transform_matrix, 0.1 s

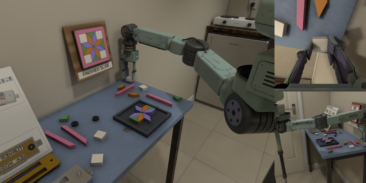R 900 -54 45, 0 0 -100, 89 46 0, 34. Base. Camera 71 487 486, 71 -51 -48, -58 -82 2
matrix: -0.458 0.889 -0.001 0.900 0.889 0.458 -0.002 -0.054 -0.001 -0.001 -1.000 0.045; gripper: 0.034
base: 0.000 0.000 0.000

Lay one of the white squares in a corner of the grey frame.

matrix: -0.443 0.897 -0.001 0.878 0.897 0.443 -0.002 -0.046 -0.001 -0.001 -1.000 0.064; gripper: 0.026
